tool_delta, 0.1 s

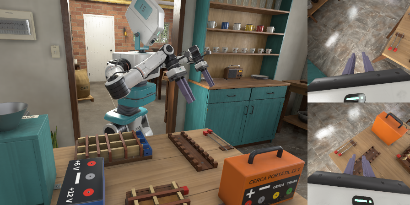R 188 254 852, 50 82 -28, -49 0 -87, 26. L 399 255 1224, 50 82 -28, -49 0 -87, 27. Base. Camera 486, 1 31 95, 100 -4 0

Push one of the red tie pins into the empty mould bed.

R500500500 L497524514495500507500 B500500500
